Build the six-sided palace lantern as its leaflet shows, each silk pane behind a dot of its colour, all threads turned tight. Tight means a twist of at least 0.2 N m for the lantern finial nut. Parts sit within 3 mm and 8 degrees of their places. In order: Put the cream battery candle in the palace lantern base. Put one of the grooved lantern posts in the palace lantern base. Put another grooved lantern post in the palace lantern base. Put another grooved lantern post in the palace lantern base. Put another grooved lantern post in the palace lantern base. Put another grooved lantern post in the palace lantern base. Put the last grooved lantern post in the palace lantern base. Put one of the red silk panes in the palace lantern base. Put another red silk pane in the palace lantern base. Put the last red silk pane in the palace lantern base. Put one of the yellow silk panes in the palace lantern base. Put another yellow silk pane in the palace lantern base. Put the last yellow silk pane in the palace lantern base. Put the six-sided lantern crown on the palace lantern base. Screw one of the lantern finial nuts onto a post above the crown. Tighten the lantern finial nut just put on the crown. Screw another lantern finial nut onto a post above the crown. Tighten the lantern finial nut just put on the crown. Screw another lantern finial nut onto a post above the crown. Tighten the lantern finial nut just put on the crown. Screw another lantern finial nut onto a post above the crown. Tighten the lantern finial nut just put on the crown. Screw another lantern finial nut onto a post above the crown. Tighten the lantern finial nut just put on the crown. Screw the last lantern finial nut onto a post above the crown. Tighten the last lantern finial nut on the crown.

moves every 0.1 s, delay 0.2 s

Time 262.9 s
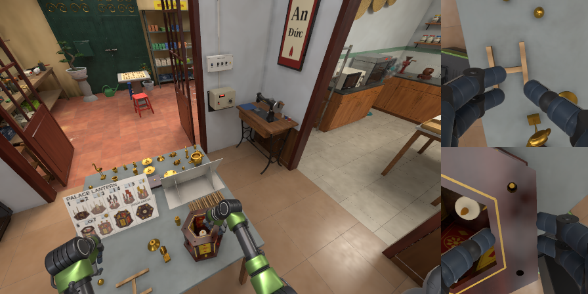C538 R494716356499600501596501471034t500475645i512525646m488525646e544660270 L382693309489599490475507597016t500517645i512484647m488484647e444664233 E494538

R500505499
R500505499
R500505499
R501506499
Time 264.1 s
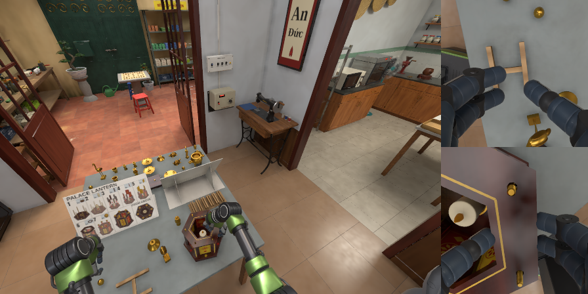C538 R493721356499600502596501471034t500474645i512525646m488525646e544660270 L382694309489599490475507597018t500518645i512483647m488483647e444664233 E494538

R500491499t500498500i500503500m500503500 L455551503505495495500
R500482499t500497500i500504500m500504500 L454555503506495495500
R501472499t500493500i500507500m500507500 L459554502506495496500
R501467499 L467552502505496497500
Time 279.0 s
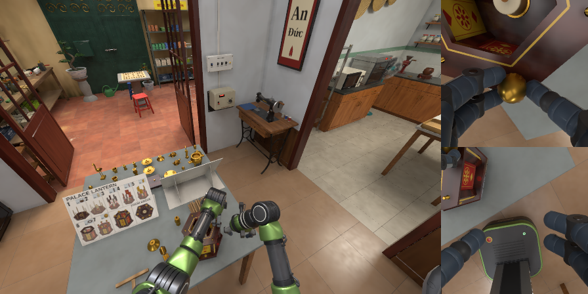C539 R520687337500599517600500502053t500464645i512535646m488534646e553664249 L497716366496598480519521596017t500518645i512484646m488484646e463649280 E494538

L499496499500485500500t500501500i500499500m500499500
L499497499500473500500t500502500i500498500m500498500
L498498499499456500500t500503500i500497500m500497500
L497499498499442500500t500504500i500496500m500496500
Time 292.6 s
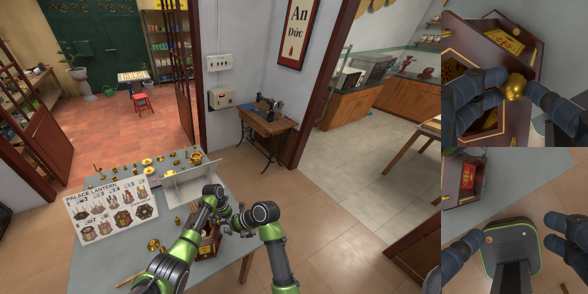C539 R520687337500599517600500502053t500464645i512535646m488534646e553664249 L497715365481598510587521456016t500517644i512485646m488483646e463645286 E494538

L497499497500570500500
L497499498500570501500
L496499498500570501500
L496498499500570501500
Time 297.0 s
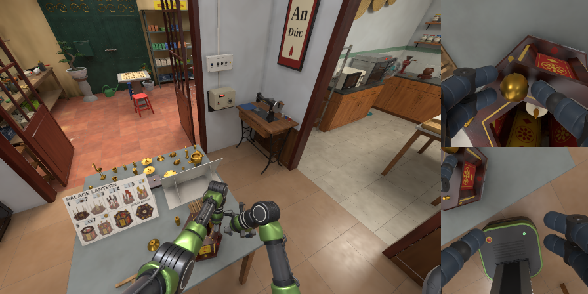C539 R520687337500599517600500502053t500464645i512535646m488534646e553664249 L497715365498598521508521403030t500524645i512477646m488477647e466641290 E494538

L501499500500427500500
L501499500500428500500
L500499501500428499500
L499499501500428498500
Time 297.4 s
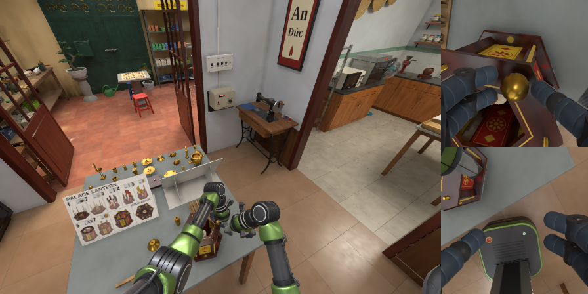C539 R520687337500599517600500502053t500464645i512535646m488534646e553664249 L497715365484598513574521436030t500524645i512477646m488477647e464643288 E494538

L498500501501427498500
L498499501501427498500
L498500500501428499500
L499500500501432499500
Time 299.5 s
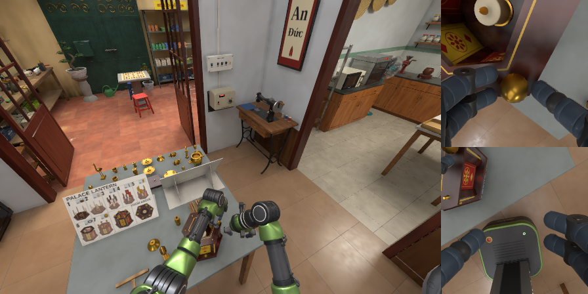C539 R520687337500599517600500502053t500464645i512535646m488534646e553664249 L496716366491598484551518584030t500524645i512477646m488477647e462650279 E494538

L500499499500515500500t500495500i500504500m500505500
L501499498500526500500t500495500i500504500m500501500
L500500498500537500500t500501500i500504500
L501500497500551500500i500505500
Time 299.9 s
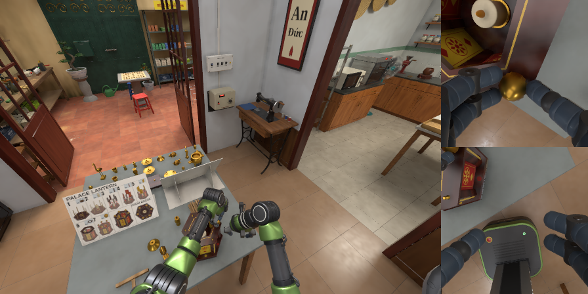C539 R520687337500599517600500502053t500464645i512535646m488534646e553664249 L497715366489598485559519579020t500519645i512481646m488481647e462649280 E494538

L500500497500561500500t500495498i500501499m500505498
L501499497500567499500t500488496i500503498m500508497
L501499497500570499500t500483494i500507497m500511496
L500499497500570499500i500508497
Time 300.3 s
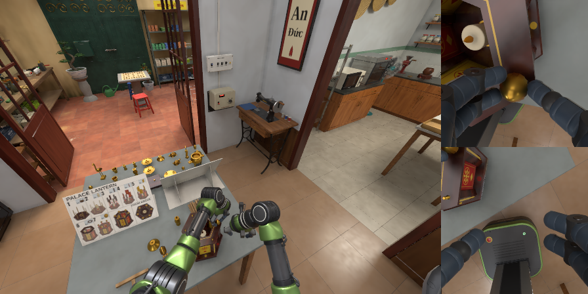C539 R520687337500599517600500502053t500464645i512535646m488534646e553664249 L497715366481598495594519527018t500519646i512484646m488483646e462647283 E494538

L499498497500570499500i500508497m500511496
L498498497500570500500
L497498497500570500500
L497498498500570500500
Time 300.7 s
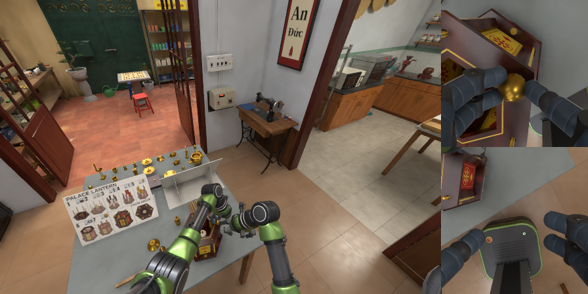C538 R520687337500599517600500502053t500464645i512535646m488534646e553664249 L497715365484598510583519447016t500517645i512485646m488483646e463643289 E494538

L496498498499570501500
L496498499500571501500
L496498500500571501500
L496498500500570501500
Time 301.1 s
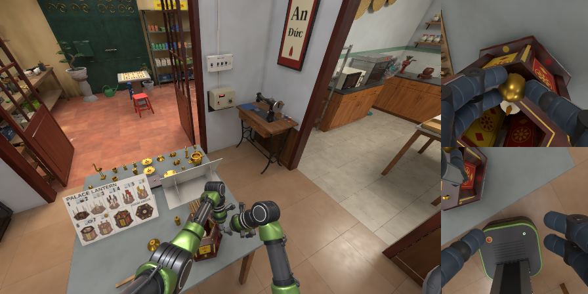C538 R520687337500599517600500502053t500464645i512535646m488534646e553664249 L497715365498598518515519403016t500517645i512485646m488483646e466639292 E494538

L496498501500570501500
L497498501501570501500
L497498502501571501500
L498498502502571501500
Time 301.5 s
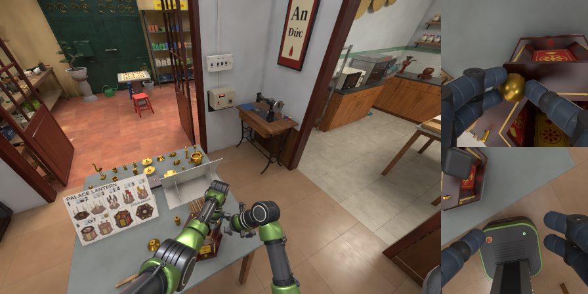C538 R520687337500599517600500502053t500464645i512535646m488534646e553664249 L496715365513598513438519424016t500517645i512485646m488483646e468639292 E494538

L498498503502571501500
L499498503502571501500
L500498503502571501500
L501498502502571500500
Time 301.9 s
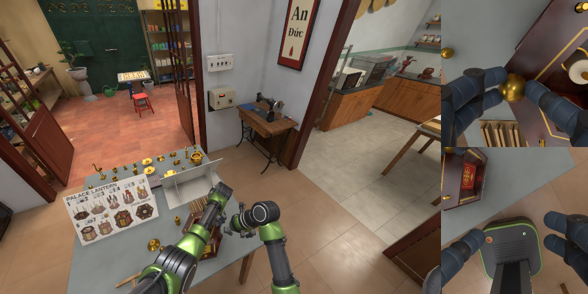C539 R520687337500599517600500502053t500464645i512535646m488534646e553664249 L496715365519598501403519486016t500517645i512485646m488483646e469642288 E494538

L501498502502571500500
L502498502502571499500
L502498502502570499500
L502498501502570499500
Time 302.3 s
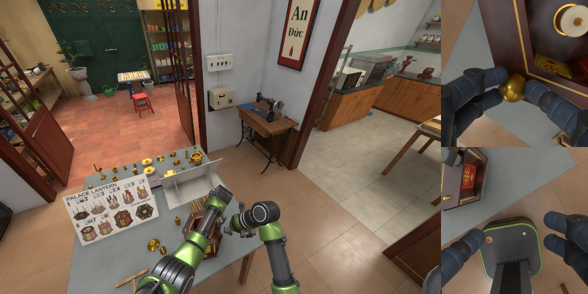C539 R520687337500599517600500502053t500464645i512535646m488534646e553664249 L496715365512598485433520572016t500517645i512485646m488483646e466647282 E494538

L502498501502566499500
L501498501503547499500
hold
L499498500502508499500
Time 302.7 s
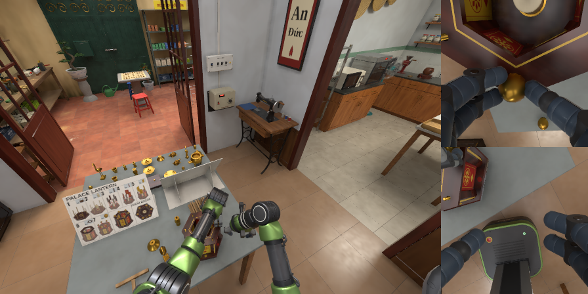C539 R520687337500599517600500502053t500464645i512535646m488534646e553664249 L496715366498598480506520598016t500517645i512485646m488483646e463649279 E494538

hold
Lm500513496
hold
L499498500t500490496i500506498m500510496
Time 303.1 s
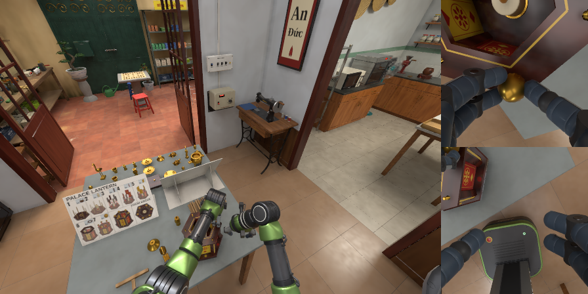C538 R520687337500599517600500502053t500464645i512535646m488534646e553664249 L496715366496598482519518596015t500516645i512485646m488482647e463650279 E494538

L500498500500498500500t500497499i500502500m500504499
L500498499500494500500t500501500i500499500m500499500
L500498499500485500500t500502500i500498500m500498500
L499498499500474500500t500503500i500497500m500497500
L498499498500457500500t500504500i500496500m500497500
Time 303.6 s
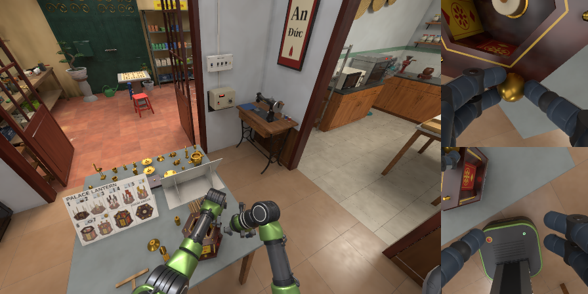C538 R520687337500599517600500502053t500464645i512535646m488534646e553664249 L496715366497598482517518597018t500517645i512484646m488481647e463650279 E494538

L498499498500442500500t500505500i500495500m500497499
L498500497500433500500t500504500
L498499498500430500500t500503500m500499500
L498499498500429501500
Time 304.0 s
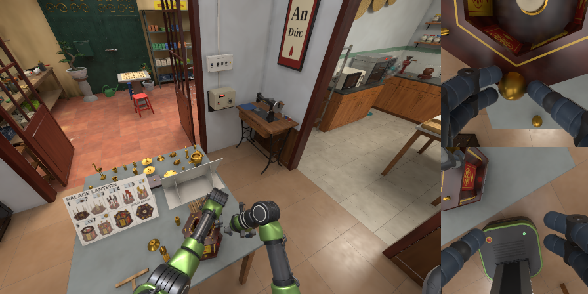C538 R520687337500599517600500502053t500464645i512535646m488534646e553664249 L496715366507598482464519591027t500522645i512479646m488477647e465648280 E494538

L498499498500429501500
L498499497500429501500
L499499497499430501500
L500499497499430500500
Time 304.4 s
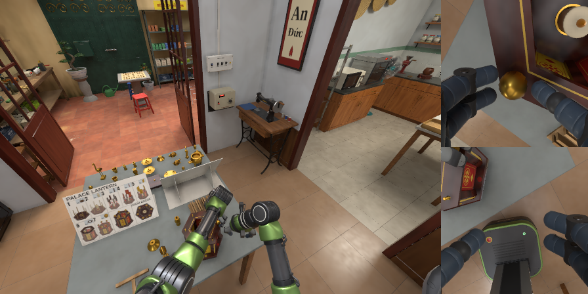C538 R520687337500599517600500502053t500464645i512535646m488534646e553664249 L496715366517598492411519542030t500524645i512477646m488476647e467645284 E494538

L500499497499430500500
L500499497499429500500
L500498497499429500500
L501499497499429500500
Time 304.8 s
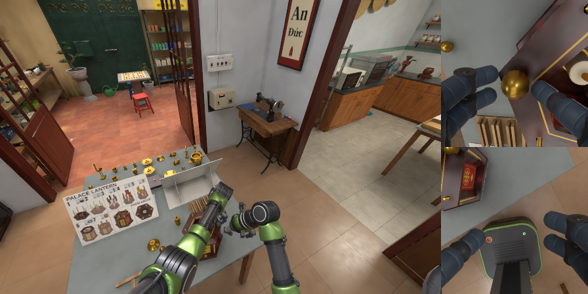C539 R520687337500599517600500502053t500464645i512535646m488534646e553664249 L496715365518598508410519461031t500524645i512477646m488476647e469641289 E494538

L501499498499430500500
L501499499499430500500
L501499499499429500500
L501499500498429500500
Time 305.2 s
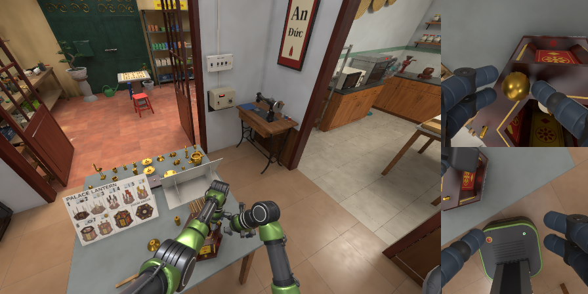C539 R520687337500599517600500502053t500464645i512535646m488534646e553664249 L497715365504598518480519404031t500524645i512477646m488476647e467639293 E494538

L501498500498429499500
L500498500498429498500
L499499500499429497500
L499499501499430497500
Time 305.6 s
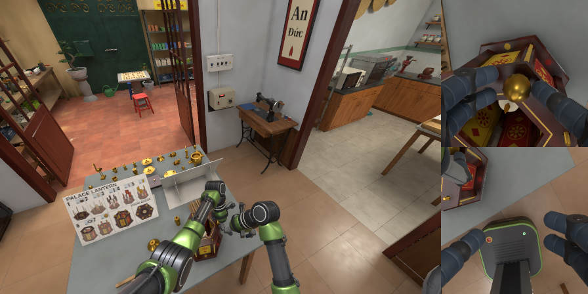C539 R520687337500599517600500502053t500464645i512535646m488534646e553664249 L497715365490598515551518416031t500524645i512477646m488476647e465640292 E494538

L499499500499434497500
L500498500500453498500
hold
hold
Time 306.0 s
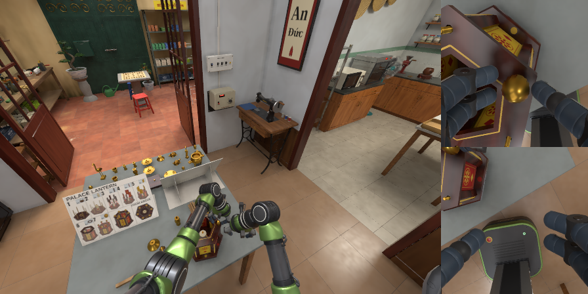C539 R520687337500599517600500502053t500464645i512535646m488534646e553664249 L497715366485599501599515491031t500524645i512477646m488476647e461647285 E494538

hold
L500500498500500500500
hold
hold
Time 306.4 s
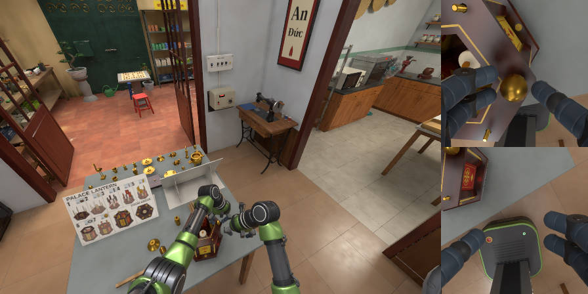C539 R520687337500599517600500502053t500464645i512535646m488534646e553664249 L497715366486599499599514503031t500524645i512477646m488476647e461647284 E494538

L500500497t500496500i500503500m500505500
L500500496i500504500m500506500
Lt500495500i500504500
Lt500495500i500504500m500506499
Lt500496500i500504500m500506499
Lt500501500i500504500m500501500
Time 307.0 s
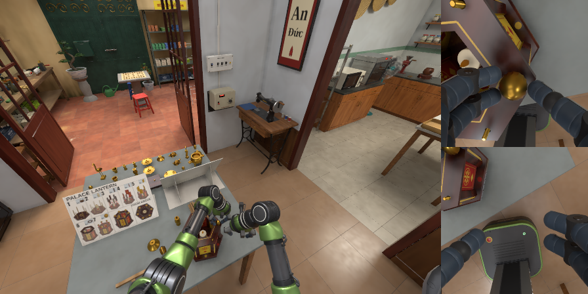C539 R520687337500599517600500502053t500464645i512535646m488534646e553664249 L497715365486599499599514503023t500520645i512480646m488481647e461648283 E494538

Lt500501500i500504500
L500499499500502499500t500492498i500504499m500506498
L501499499501511499500t500480492i500511495m500515494
L501499500501524500500t500477489i500515493m500519492
L500499499501543500500t500479490i500516494
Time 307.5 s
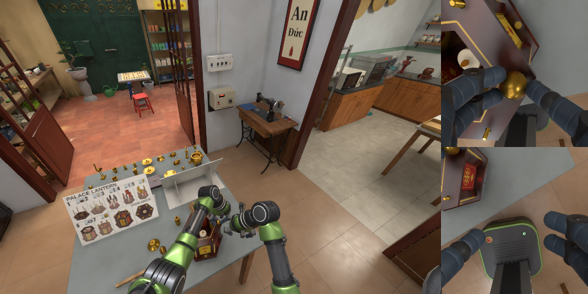C538 R520687337500599517600500502053t500464645i512535646m488534646e553664249 L498715365486599499599514502017t500518645i512484647m488483647e461648283 E494538

L500499499501558500500t500478490i500517493m500520492
L499499498500567500500t500476488i500520492m500522491
L499499498500571500500t500473486i500522490m500524489
L499499498500572500500t500472485i500523490m500525489
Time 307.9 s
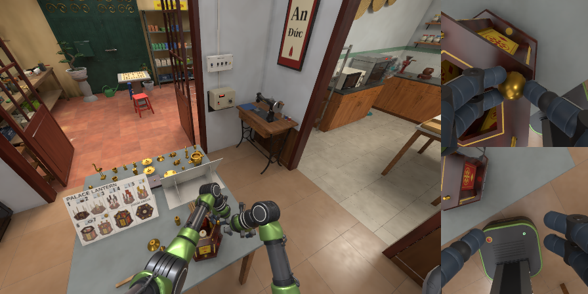C538 R520687337500599517600500502053t500464645i512535646m488534646e553664250 L498715365489599509581515444015t500516644i512484646m488484646e463643289 E494538

L499499499500572500500i500522490
L498499499500571500500
L498499499500571501500
L498500499500572501500
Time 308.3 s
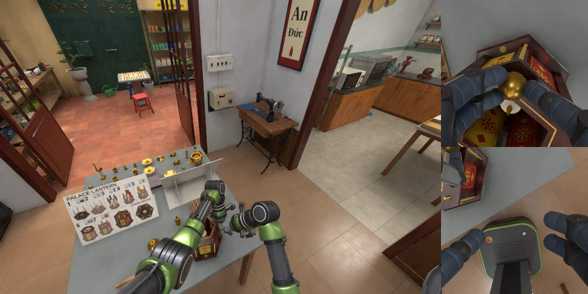C538 R520687337500599517600500502053t500464645i512535646m488534646e553664249 L497715365498599515521515403014t500516644i512485646m488484646e466639294 E494538

L498502499500572501500
L498504500500572501500
L499505500501570502500
L499506500501559502500
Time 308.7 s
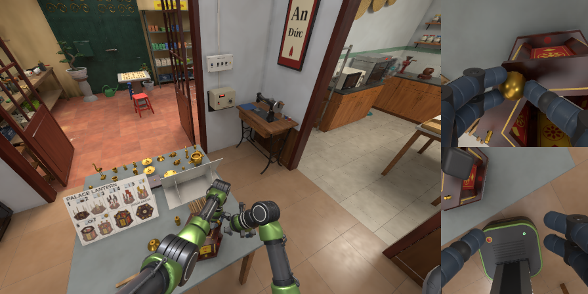C538 R520687337500599517600500502053t500464645i512535646m488534646e553664249 L497715365511599511433516428014t500516644i512485646m488484646e470637294 E494538

L499505499500546502500
L500505499500536501500
L500505499500532501500
L500505499501531500500
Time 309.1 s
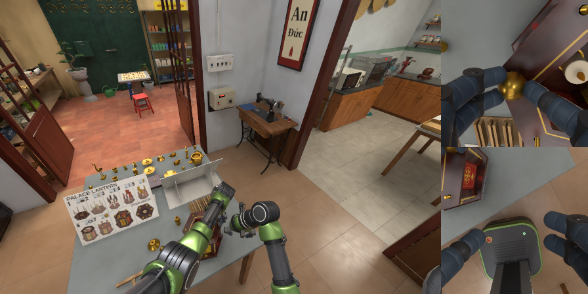C538 R520687338500599517600500502053t500464645i512535646m488534646e553664250 L496716366514599504404515475014t500515644i512485646m488484646e471639292 E494538

L500505499501531500500
L500505499501531500500
L500505499500531501500
L500505499500531501500
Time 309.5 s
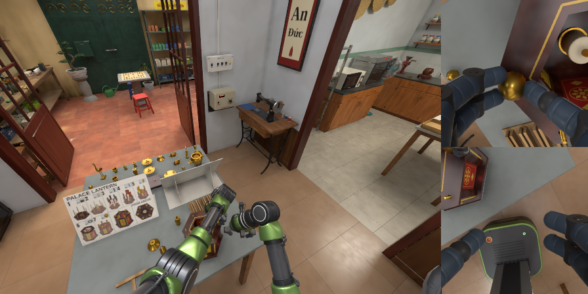C538 R520687337500599517600500502053t500464645i512535646m488534646e553664250 L496716366515599498402515516014t500515644i512485646m488484646e469643287 E494538

L500505498500531501500
L500505498501532500500
L500505498501530500500
L500502498500521500500
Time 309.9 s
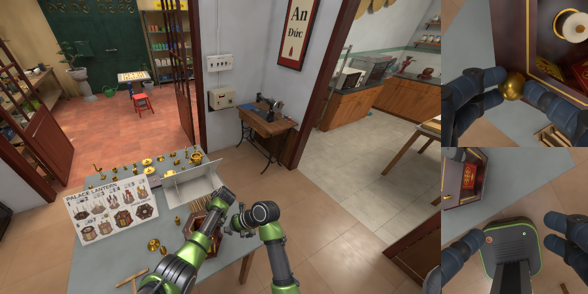C538 R520687337500599517600500502053t500464645i512535646m488534646e553664250 L496716366512599493415514551014t500515644i512484646m488484646e468646284 E494538

L500500498500511500500
L499499498
Lt500473486i500523489m500525488
L499500497
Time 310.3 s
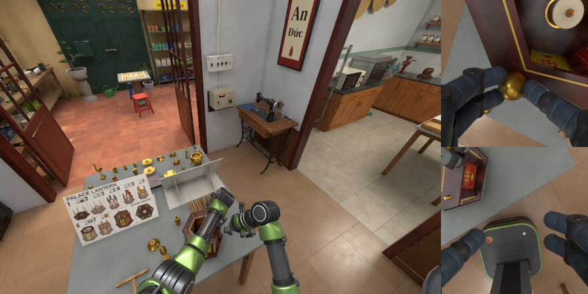C539 R520687337500599517600500502053t500464645i512535646m488534646e553664249 L496715366511599491426514565014t500515644i512484646m488484646e467647281 E494538

hold
hold
L499503498500511500500
L499506498500522501500
L499506498500530501500
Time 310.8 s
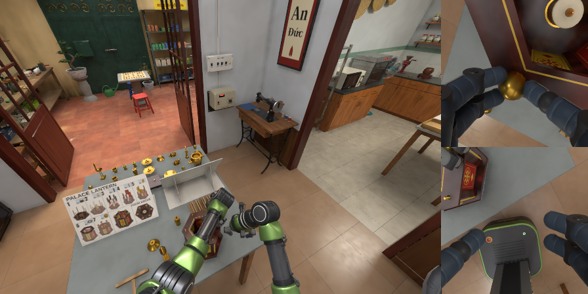C539 R520687337500599517600500502053t500464645i512535646m488534646e553664249 L496715366511599491426514565014t500516644i512485646m488484646e467648281 E494538

L499506498500533501500
L499506498500533500500
L499505498500533500500
L499505498500533500500
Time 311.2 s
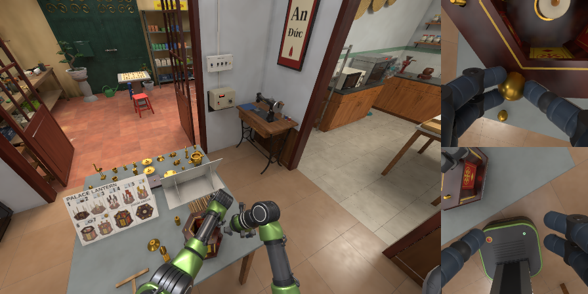C538 R520687337500599517600500502053t500464645i512535646m488534646e553664250 L496716366507599489448513584014t500516644i512484646m488484646e466649280 E494538

L499505498500532500500
L498504498500523500500
L498503498
L499500499500497500500i500525488m500523490
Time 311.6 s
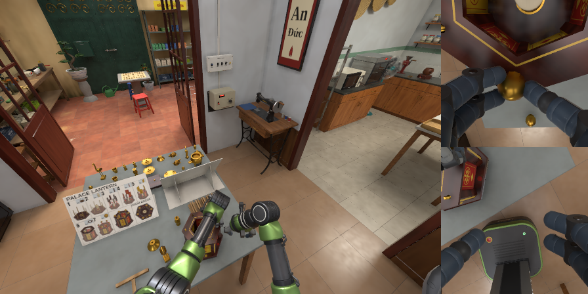C538 R520687337500599517600500502053t500464645i512535646m488534646e553664250 L497716367502599487483514598014t500515644i512484646m488485646e464651278 E494538

hold
hold
hold
hold
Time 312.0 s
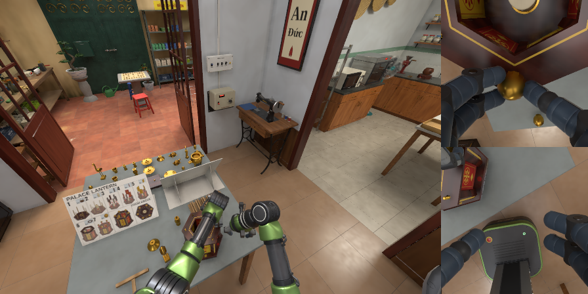C538 R520687337500599517600500502053t500464645i512535646m488534646e553664250 L497716366502599487487514598014t500515644i512484646m488485646e464651277 E494538

Lt500481491i500518492m500517493
Lt500494498i500506498m500505498
L499499499t500501500i500499500m500499500
Lt500502500i500498500m500498500
Lt500503500i500497500m500497500
Lt500504500i500496500m500496500
Lt500509501i500492500m500491500
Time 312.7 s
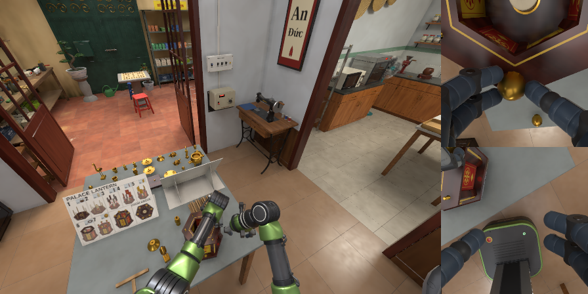C538 R520687337500599517600500502053t500464645i512535646m488534646e553664249 L497716366502599487487514598020t500518644i512481646m488482646e464651277 E494538

hold
L500500499i500496500m500495500
Lt500503500
hold
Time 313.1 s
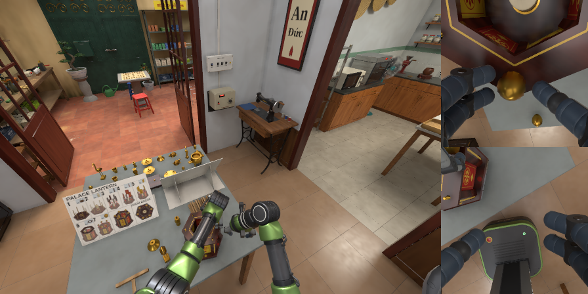C538 R520687337500599517600500502053t500464645i512535646m488534646e553664249 L497716366502599487487514598037t500527645i512473646m488473646e464651277 E494538

L500498499
L499495499
L499486499
L498476498500498499500
L493468495500493498500
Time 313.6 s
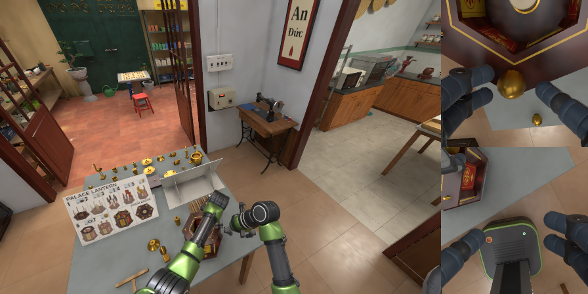C539 R520687337500599517600500502053t500464645i512535646m488534646e553664249 L497715366502599487487514598038t500528645i512473646m488473646e464651277 E494538

L484468489499484495500
L470475480498470491500
L458484472498457487500
L450490465498447485500
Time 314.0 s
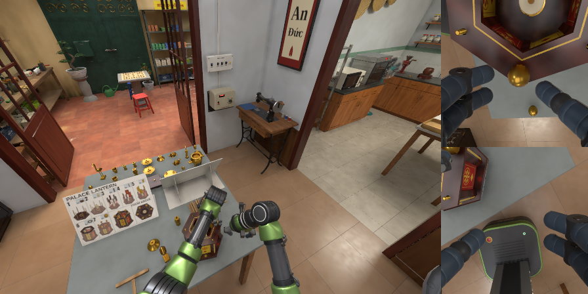C539 R520687337500599517600500502053t500464645i512535646m488534646e553664249 L492704363509599487471515595038t500528645i512473646m488473646e460653273 E494538

L446493461498441484500
L445496458497438483500
L445499456497437483500
L446501455497437483500
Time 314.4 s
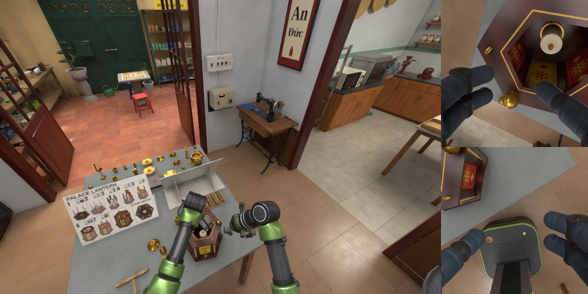C538 R520687337500599517600500502053t500464645i512535646m488534646e553664249 L478701353531595498428525564038t500528645i512473646m488473646e453659263 E494538

L447503455496437483500
L447505455496437483500
L447506456495437483500
L447507457495437484500
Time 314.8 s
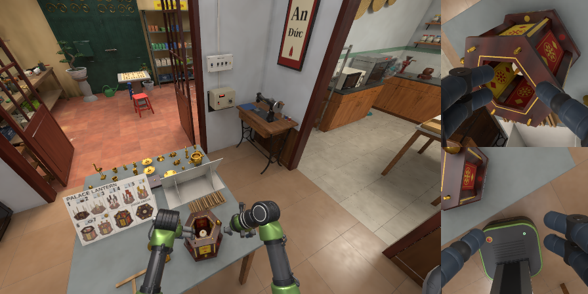C538 R520687337500599517600500502053t500464645i512535646m488534646e553664250 L457702337543586528412547489038t500528645i512473646m488473646e445664239 E494538

L448508458495437484500
L448510459495437484500
L447512460495437484500
L447513461495437484500
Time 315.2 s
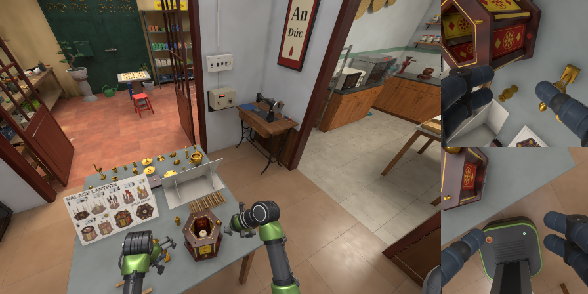C538 R520687338500599517600500502053t500464645i512535646m488534646e553664250 L441704325531581550448558438038t500528645i512473646m488473646e445664226 E494538

L447513462496437484500
L447513463496437483500
L447513463495437483500
L446514463495437482500
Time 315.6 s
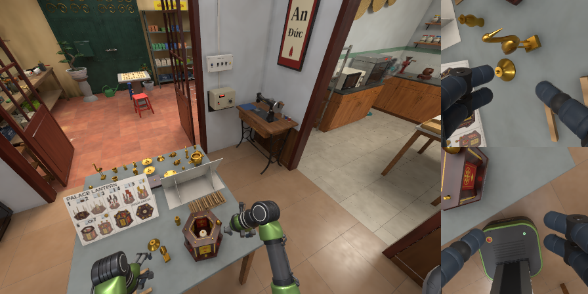C538 R520687338500599517600500502053t500464645i512535646m488534646e553664250 L419709310501580560526557422038t500528645i512473646m488473646e454662215 E494538

L446514463495438482500
L445513463495438482500
L445512463495438481500
L444512463495438481500
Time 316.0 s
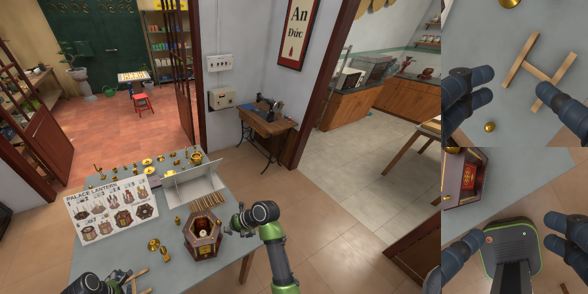C538 R520687338500599517600500502053t500464645i512535646m488534646e553664250 L399714297479586546584540463038t500528645i512473646m488473646e459662219 E494538

L444512462495438480500
L444512462495438480500
L443511462495438480500
L443511462495439481500
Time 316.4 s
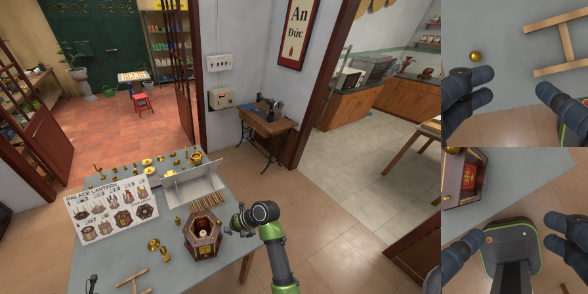C538 R520687338500599517600500502053t500464645i512535646m488534646e553664250 L382718286474593525595520523038t500528645i512473646m488473646e457663226 E494538

L445512462496441481500
L451515465497446483500
L459519470498453486500
L469526477498464490500
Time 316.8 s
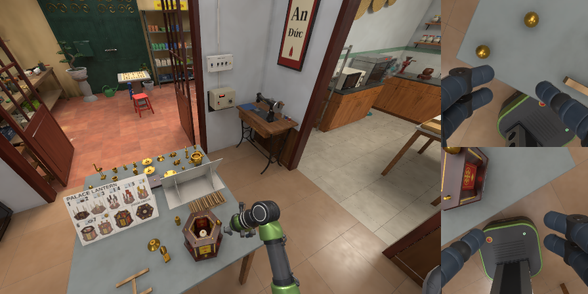C538 R520687338500599517600500502053t500464645i512535646m488534646e553664250 L361723271490599504552502586038t500528645i512473646m488473646e441664234 E494538

L479533484499475493500
L489537491499487496500
L496536496500494499500
L500533499
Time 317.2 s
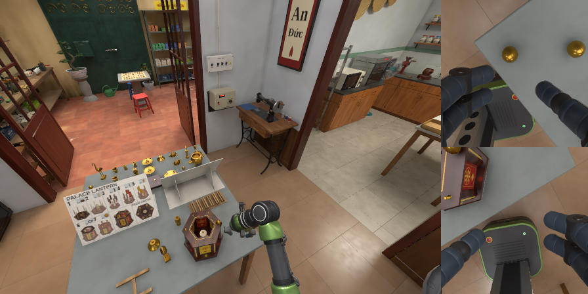C538 R521687338500599517600500502053t500464645i512535646m488534646e553664250 L352734264501600500519499598038t500528645i512473646m488473646e432664235 E494538

L502527499
L502517499
L501507499
hold
